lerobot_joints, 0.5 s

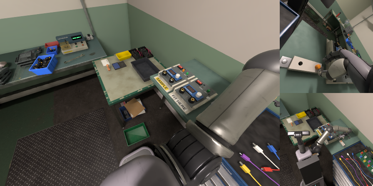R joints 155 50 -85 71 36 -95 -165, 140 -568 55, 1 -1 -100, 46 89 0, 28, tips 13 19 104, 20 60 106, 6 60 105, -9 34 55. Torso joints 802. Base. Head -26 54. Camera 115 -35 505, 53 -25 -81, -44 -90 0
{"j1.pos": 155.4, "j2.pos": 50.0, "j3.pos": -85.5, "j4.pos": 71.3, "j5.pos": 35.9, "j6.pos": -95.0, "j7.pos": -165.1, "grip.pos": 35, "thumb_x.pos": 12.7, "thumb_y.pos": 19.2, "thumb_z.pos": 104.4, "index_x.pos": 20.1, "index_y.pos": 59.7, "index_z.pos": 105.6, "middle_x.pos": 5.6, "middle_y.pos": 59.9, "middle_z.pos": 105.5, "ring_x.pos": -8.5, "ring_y.pos": 33.9, "ring_z.pos": 55.4, "t1.pos": 801.7, "forward.pos": 0.0, "left.pos": 0.0, "turn_left.pos": 0.0, "pan.pos": -25.9, "tilt.pos": 54.1}

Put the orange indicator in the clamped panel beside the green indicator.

{"j1.pos": 154.6, "j2.pos": 51.8, "j3.pos": -84.3, "j4.pos": 71.2, "j5.pos": 35.5, "j6.pos": -93.4, "j7.pos": -165.2, "grip.pos": 32, "thumb_x.pos": 12.7, "thumb_y.pos": 21.1, "thumb_z.pos": 104.4, "index_x.pos": 20.1, "index_y.pos": 57.3, "index_z.pos": 105.6, "middle_x.pos": 5.6, "middle_y.pos": 57.5, "middle_z.pos": 105.5, "ring_x.pos": -8.5, "ring_y.pos": 33.9, "ring_z.pos": 55.5, "t1.pos": 801.7, "forward.pos": 0.0, "left.pos": 0.0, "turn_left.pos": 0.0, "pan.pos": -25.9, "tilt.pos": 54.1}
